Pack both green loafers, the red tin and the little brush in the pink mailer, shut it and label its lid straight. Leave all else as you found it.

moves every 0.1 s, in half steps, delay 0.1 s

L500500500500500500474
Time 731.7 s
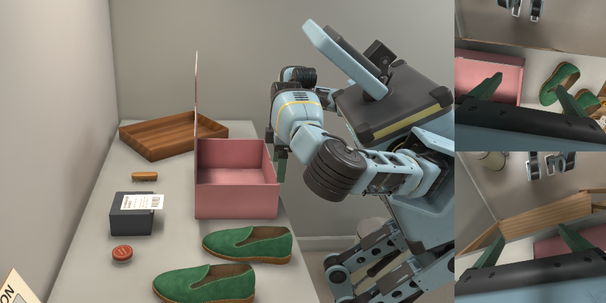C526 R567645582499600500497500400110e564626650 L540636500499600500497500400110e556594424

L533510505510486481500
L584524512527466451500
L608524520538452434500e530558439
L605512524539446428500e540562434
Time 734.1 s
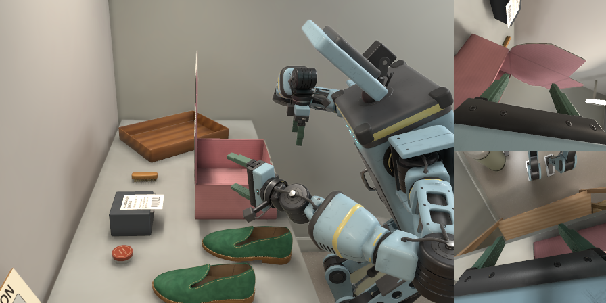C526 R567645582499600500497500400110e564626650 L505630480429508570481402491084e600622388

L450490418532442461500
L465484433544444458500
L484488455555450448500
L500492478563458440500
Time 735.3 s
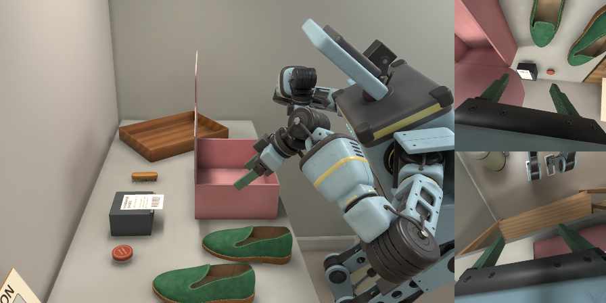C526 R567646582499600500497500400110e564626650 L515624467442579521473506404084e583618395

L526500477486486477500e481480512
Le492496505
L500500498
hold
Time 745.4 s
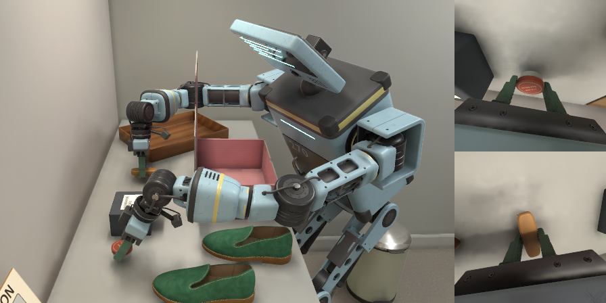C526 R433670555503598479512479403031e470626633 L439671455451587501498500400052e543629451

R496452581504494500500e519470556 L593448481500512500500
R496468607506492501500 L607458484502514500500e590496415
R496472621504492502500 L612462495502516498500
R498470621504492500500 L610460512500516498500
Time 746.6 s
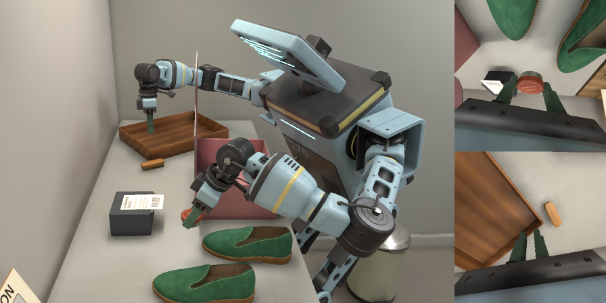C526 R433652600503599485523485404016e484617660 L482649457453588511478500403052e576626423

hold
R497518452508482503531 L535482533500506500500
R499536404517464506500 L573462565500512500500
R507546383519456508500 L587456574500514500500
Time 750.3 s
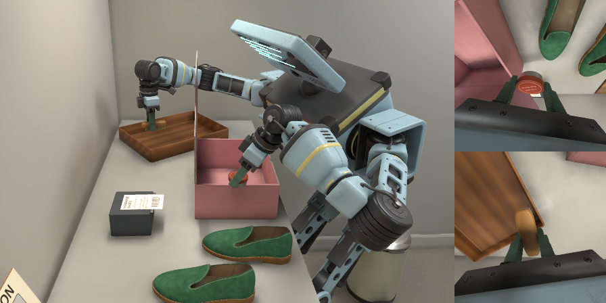C526 R434649602502600494537493407028e482616658 L510635482455588518463500407052e582620420

R498492558498510498500
R498498518500504500500
hold
R500500498
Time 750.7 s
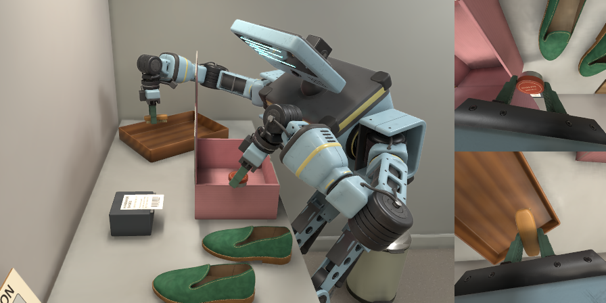C526 R433647612503600492531491405028e488616664 L510635482455588518463500407052e582620420

hold
B497504493
B492510482
B486517470
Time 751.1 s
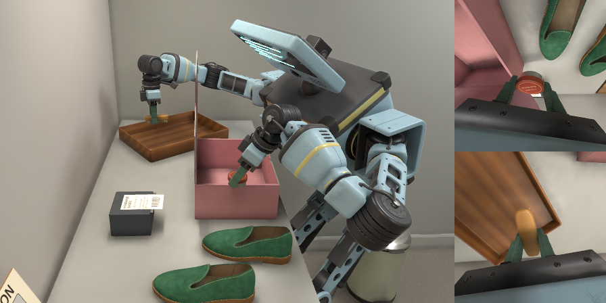C526 R435648614503600492529491405028e489616665 L510635483456588518461500408052e581620420

B481523459
B478529449
B475533442
B473535438
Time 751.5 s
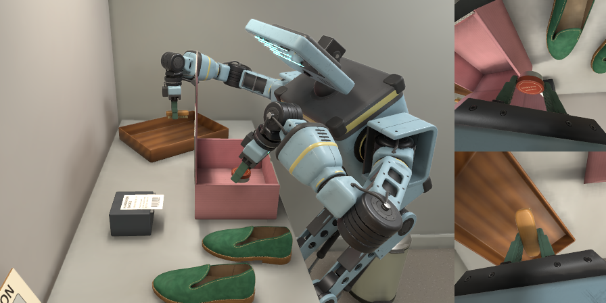C526 R456647630501600491517491402028e513616672 L513635490459588524450500414052e576620418

B473535437
B474535438
B476533443
B478529449
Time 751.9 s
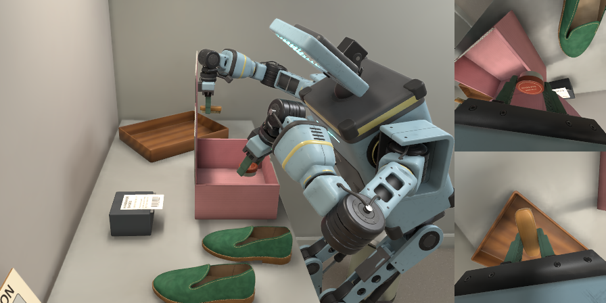C526 R492647648499600491496491400028e561616678 L519635499464588532433500426052e564620416

B482523458
B487516470
B492509482
hold
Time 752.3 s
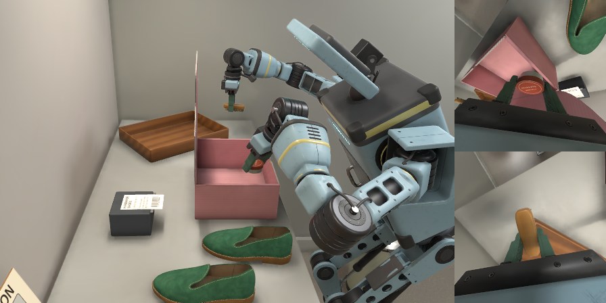C526 R510647653498600492487491401028e580616677 L522635503467588535426500432052e560620415

hold
hold
hold
hold
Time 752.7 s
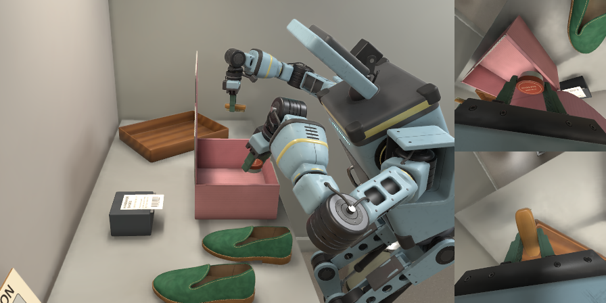C526 R510647654499600491486491401028e582616677 L522635503468588535426500433052e559620416

hold
hold
hold
R500494500 L500494500
R500484500e498496498 L500484500e497498506
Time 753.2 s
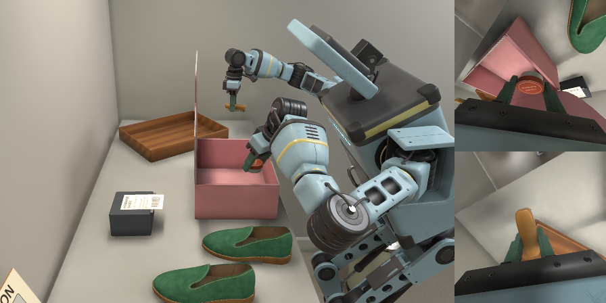C526 R510647654499600492486491401028e582616677 L522635503468588535426500433052e559620416

R500470500e496488496 L500470500e497490508
R500460500e496480496 L500460500500500502500e499480510
R500450500500500502500e495476494 L502450500e499470510
R500446500e495470494 L500446500e501462510
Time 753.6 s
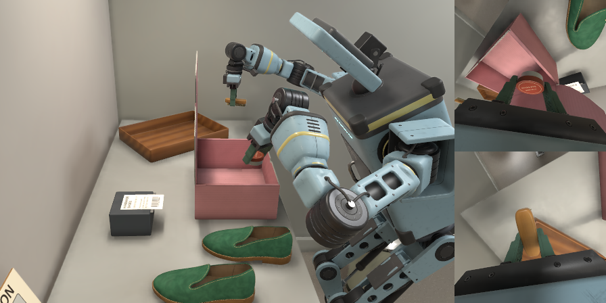C526 R510640654498600492486491401028e581614676 L522628503467587535426499433052e559618417

R500448500e495464494 L500450500e503458508
R500454500e498464496 L500454500e505460506
R500456500e500466496 L500456500500500502500e505462506
R502460500500500500500e500468496 L500460500e507464505
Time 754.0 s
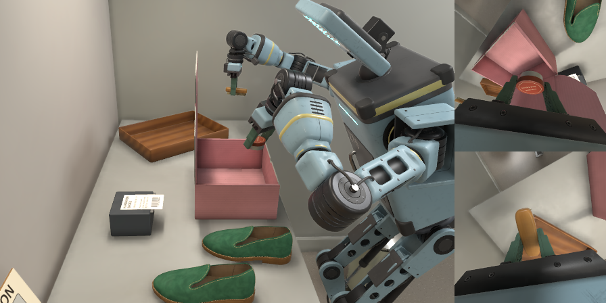C526 R510628654498600492486491401028e580606675 L522616503467587535426499433052e559609419

R500458500e502466496 L500458500e509462505
R500458500e501462494 L502456500e511458505
R500456498500500502500e501460494 L502456500e512456503
R500458500e503462494 L500460500e514458503
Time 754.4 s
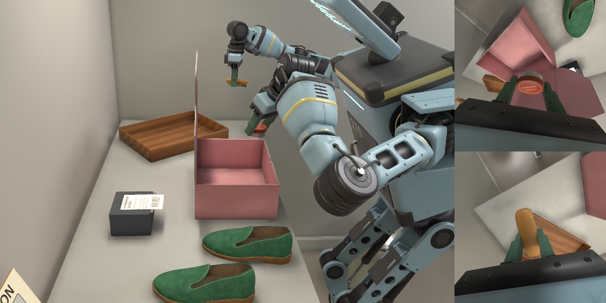C526 R510619654497600491486491401028e580599674 L523607503466587535426498433052e561600420

R500460500e501462492 L500460500e517460504
R502460500e501460490 L500458500e518458504
R502462500e501462488 L500460500e521458506
R500470500500500498500e501466486 L500470500e523464508
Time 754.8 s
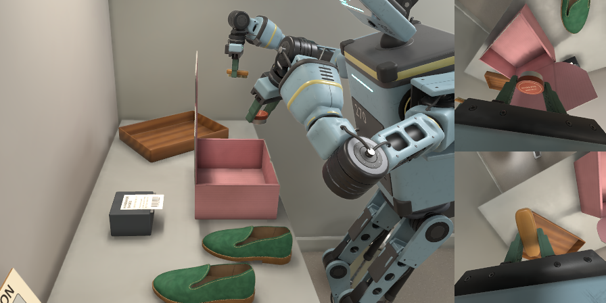C526 R510610654496600491486491401028e580590672 L523598503466587535426498433052e564591421

R498480500e500470484 L498480500e527470507
R498494498502500496500e498488484 L496496498500500498500e519488506
R498506498e495504488 L498506498500500496500e507504505
hold
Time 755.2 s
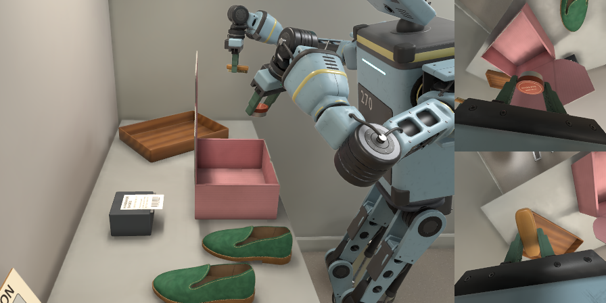C526 R510608654499600492486492401028e580585668 L522596503468588535426500433052e569586423

hold
hold
hold
L484524544500506502500
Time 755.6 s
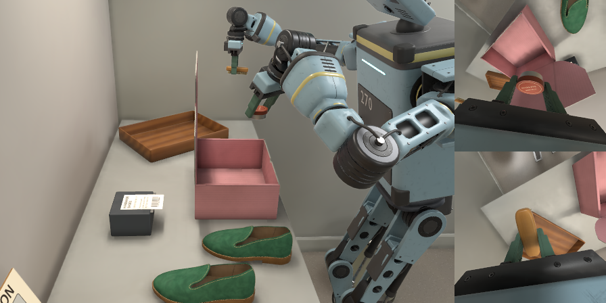C526 R510607654499600492486492401028e580585668 L522595503468588535426500433052e569586423

L466552588500512502500
L460566608500514500500
L460562606502514500500
L462562604502514502500
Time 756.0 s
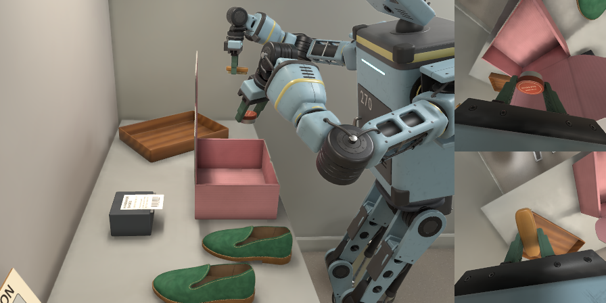C526 R510607654499600492486492401028e580585668 L516606521471588538420500440052e562591434

L464564602502514502500
L468566602500514502500
L474570603500514502500
L484574602502514502500
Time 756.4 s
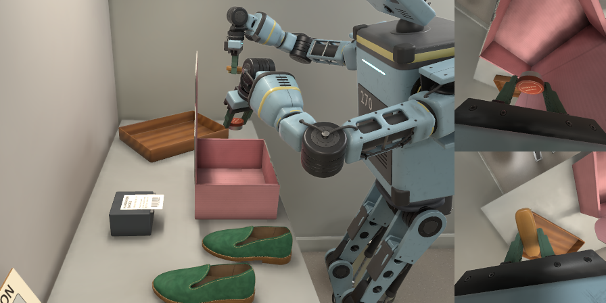C526 R510607654499600492486492401028e580585668 L509621543475588541414500449052e556597452

L493580599502514502500e496526579
L501582594500514502500
L504580588500514502500
L503550556
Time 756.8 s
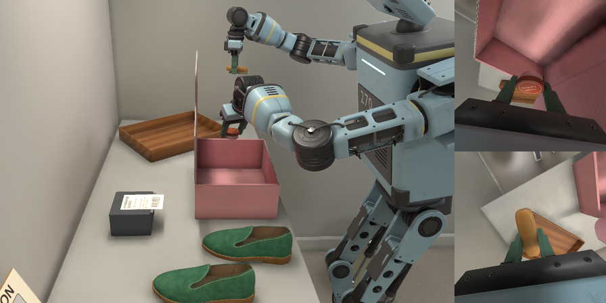C526 R510607654499600492486492401028e580585668 L508638564480588544409500458052e555602470

hold
hold
hold
L500500500
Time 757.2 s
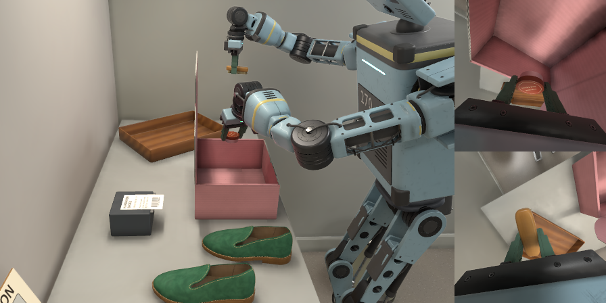C526 R510607654499600492486492401028e580585668 L509642569480587545408500460052e556605476

L500500502
L500500502
hold
hold
L499538510500502500500
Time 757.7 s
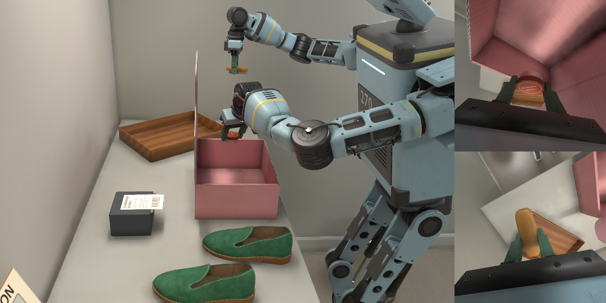C526 R510607654499600492486492401028e580585668 L509642569480587545408500460052e556605476

L498580518
L500600516
L499594508
L500590502
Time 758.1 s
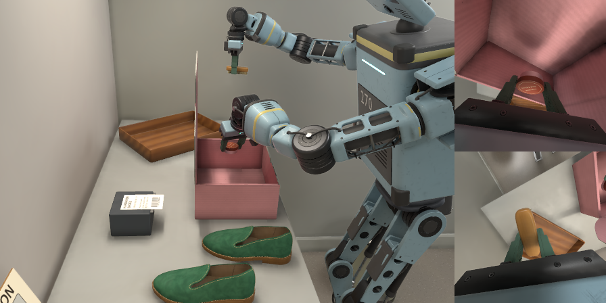C526 R510607654499600492486492401028e580585668 L508656572481587545408500461052e559611480

L500586500e517528514
L500568500
L500548500
L500524500
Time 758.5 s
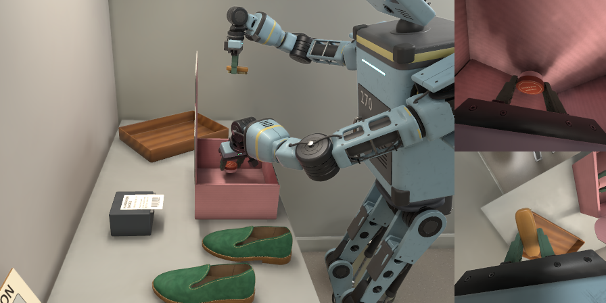C526 R510607654499600492486492401028e580585668 L508674572481587545408500461052e563617484

hold
hold
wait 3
L498498498
hold
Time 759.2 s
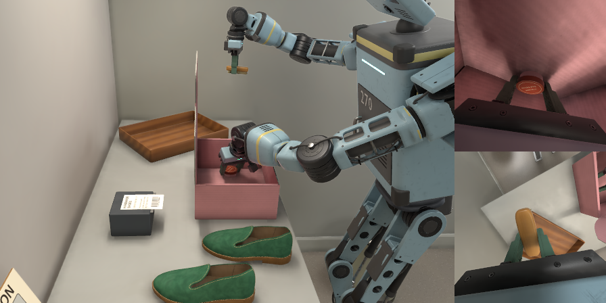C526 R510607654499600492486492401028e580585668 L508677572481587545408500461052e563618484

hold
hold
L500500500500500500512
hold
hold
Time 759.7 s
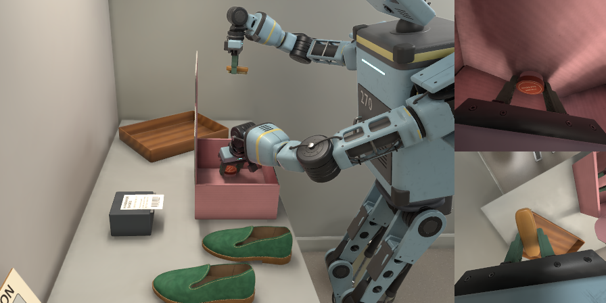C526 R510607654499600492486492401028e580585668 L508677572481587545408500461055e563618484

hold
R511522487500490500500e515498511 L503476494
R528560461500476500500e537496525 L507432485
R540588440500466502500e545504526 L506398483
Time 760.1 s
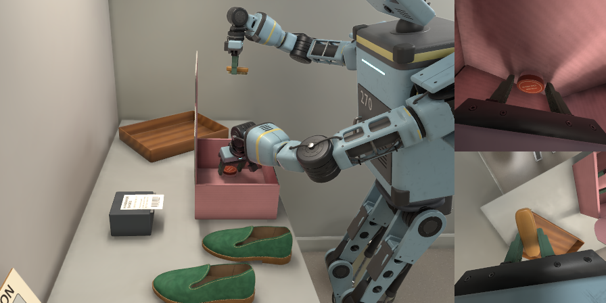C526 R511609653499600492489492401028e581585669 L509675572481587545408500461064e563618483

R546596433500460502500e538516518 L503388492
R542592432500460500500e525522510 L497394490500500500534
R533586428500460500500 L496410478500500498500
R518570420500460502500 L495432452498492496500
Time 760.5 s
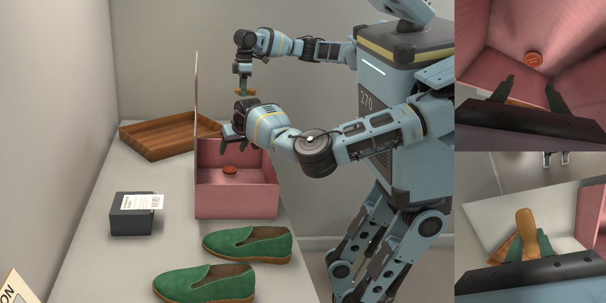C526 R520628639500600493516493402028e589588673 L509653569480587545408499461072e558610476

R506554413500462502500 L496464418495482492500
R493542404500462500500 L495492390495474490500e508496415
R480530397500462500500 L496506376495472490500
R468518393502462502500 L498510372493472491500
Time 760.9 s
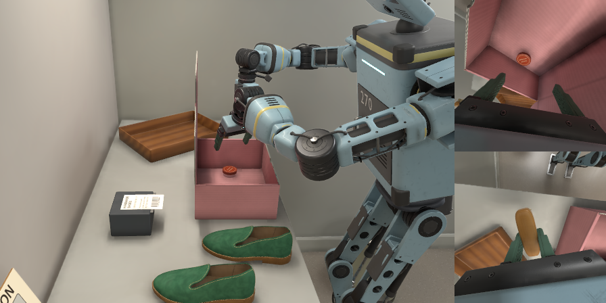C526 R521641621501600494544494410028e583595668 L508644552479589540413502450098e557606463

R459510387502460502500 L500508369493472491500
R455502386500462502500 L500502369493472491500
R455502384500462502500 L502500369493470491500
R455502386502462504500e433500406 L502496369493470491500e535482420
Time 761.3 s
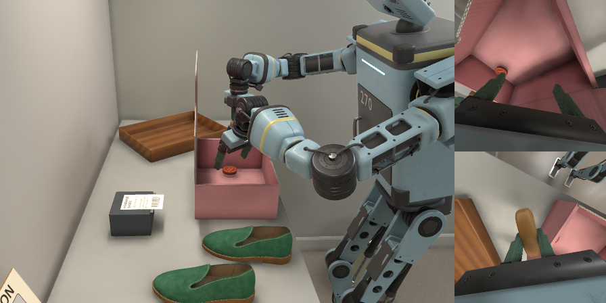C526 R513644597502600495568495427028e567601652 L507645524477592531426505433098e563607443

R457502386502460504500e438494401 L502490369493472491500
R465500385500462502500e448492400 L502490369493472491500
R477502384500462502500 L502494371493472489500
R489498385500462504500 L502494369493472491500
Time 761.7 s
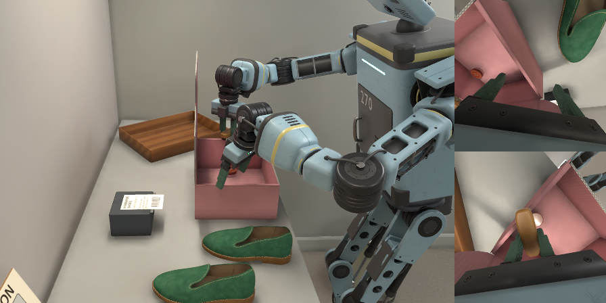C526 R504645572502600497586497449028e553601631 L508643496478595522443505418098e571603427

R501498383502462502500 L502498369493470491500
R515496384502462502500 L502500369493470491500
R525494381500460502500 L502504369493472491500
R531492383500460502500 L502506369493472491500
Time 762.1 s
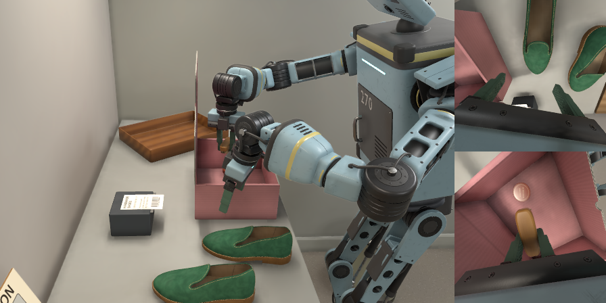C526 R504644547501600499597498476028e547599610 L508643468481597512463504407098e580599415

R535492382500462502500 L502506369493472491500
R529494409500472502500 L500504369493472491500e526478473
R514498456500486500500 L502506369493470491500
R501498492500496500500 L501504401495476494500
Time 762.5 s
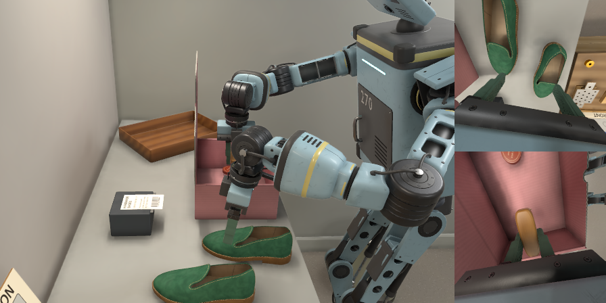C526 R511643523500600500600500503028e546597590 L508644439486599504484502401098e587596408

L500500454
L499500490498498500500
hold
hold
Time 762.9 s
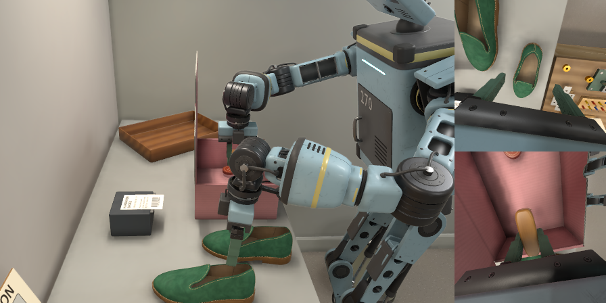C526 R511643522500600500600500505028e546597589 L508645426489599501494500400098e589594406

hold
R502540496e504512496 L488540505500502500500
R505580489500498500500e511530489 L479578508500504500500
R505598487e515542485 L481592508
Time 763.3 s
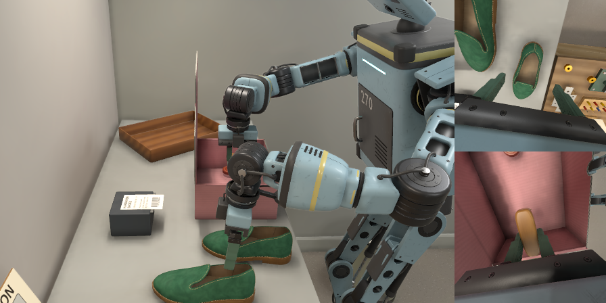C526 R511648521500600500600500505028e547598589 L506650427489599501493500400098e589595407

R501592490e517540484 L482578504
R502590496e517538486 L490570503
R502586500e517534486 L492560501500500500461
R500568502 L496538498
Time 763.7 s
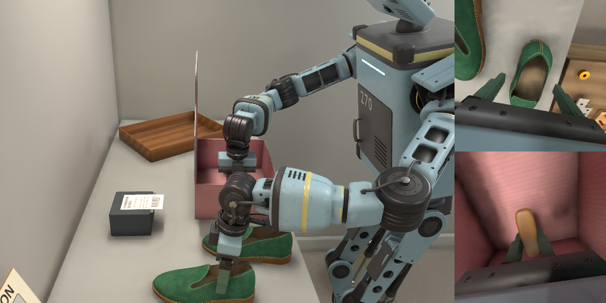C526 R511669519501600500600499505028e550607585 L503667428489599501492500400098e585602412

R500544500 L498512500
R502522500
R502508500
hold
